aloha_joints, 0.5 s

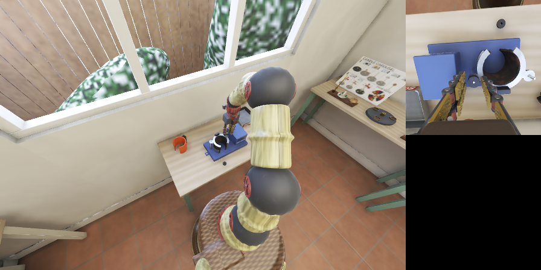R joints 24 12 35 91 0 41 151, 537 -224 149, 1 -1 -100, -9 100 -1, 34. Torso joints 259. Camera 46 161 923, 55 -23 -80, -38 -93 0
[0.416, 0.215, 0.617, 1.580, -0.003, 0.717, 2.640, 0.25, 0.259]

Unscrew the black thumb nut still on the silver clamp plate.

[0.418, 0.209, 0.630, 1.569, 0.004, 0.722, 2.912, 0.14, 0.259]
